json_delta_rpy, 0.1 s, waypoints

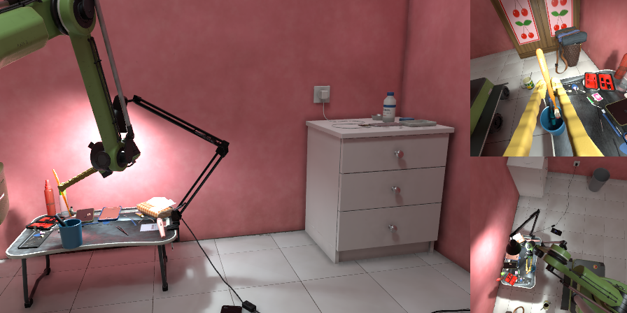R 119 647 465, -89 0 -46, 0 100 -2, 9. Camera 491 -724 859, 18 96 -23, 98 -18 -2

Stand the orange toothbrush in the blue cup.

{"arm": {"position": {"x": 0.0, "y": 0.0, "z": -10.0}, "rotation": {"roll": 0.2, "pitch": -0.2, "yaw": -0.1}, "grip": 0.00}}
